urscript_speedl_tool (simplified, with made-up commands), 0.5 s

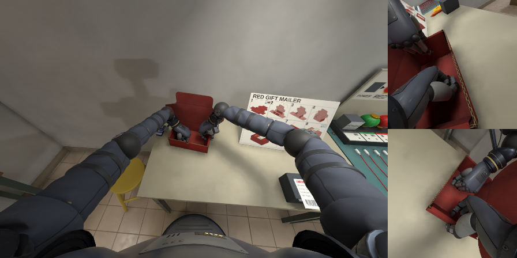R 84 612 444, 30 95 -6, -93 30 23, 9, tips 15 31 124, 16 65 124, 6 44 69, -10 41 61, -21 40 56. L -67 672 448, -13 97 -20, -99 -10 12, 0, tips 34 -66 99, 21 -42 64, 5 -40 64, -10 -37 59, -22 -37 55. Base. Head 0 50. Camera 1442, 0 76 65, 100 0 0

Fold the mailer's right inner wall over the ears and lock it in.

right: speedl(in_tool([0.000, 0.011, 0.023, 0.00, 0.00, 0.00]), a=5)
right: rq_move(229)
right: set_thumb([-0.001, -0.013, 0.001])
right: set_index([0.000, 0.012, 0.000])
right: set_middle([0.001, 0.000, 0.003])
right: set_ring([0.000, 0.001, 0.005])
right: set_little([-0.001, -0.002, 0.003])
left: speedl(in_tool([0.000, 0.000, 0.000, 0.00, 0.00, 0.00]), a=5)
left: rq_move(255)
left: set_thumb([0.000, 0.000, 0.000])
left: set_index([0.000, 0.000, 0.000])
left: set_middle([0.000, 0.000, 0.000])
left: set_ring([0.000, 0.000, 0.000])
left: set_little([0.000, 0.000, 0.000])
set_base([0.000, 0.000, 0.000])
set_head([0.00, 0.00])
